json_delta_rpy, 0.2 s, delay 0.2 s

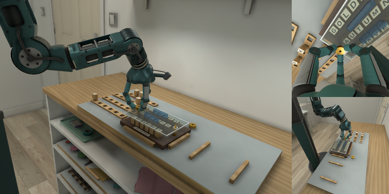R 295 -331 84, -1 0 -100, -90 43 1, 22, tips 0 -19 152, 17 10 152, -17 10 152. Base. Camera -396 -437 402, 92 11 -37, 14 -99 6

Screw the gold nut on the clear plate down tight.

{"arm": {"position": {"x": 0.4, "y": 0.3, "z": 0.2}, "rotation": {"roll": 0.0, "pitch": 0.0, "yaw": -1.1}, "grip": 0.19, "thumb": {"thumb_x": 0.0, "thumb_y": -2.5, "thumb_z": 0.2}, "index": {"index_x": 2.1, "index_y": 1.1, "index_z": 0.4}, "middle": {"middle_x": -1.9, "middle_y": 1.0, "middle_z": 0.4}}}
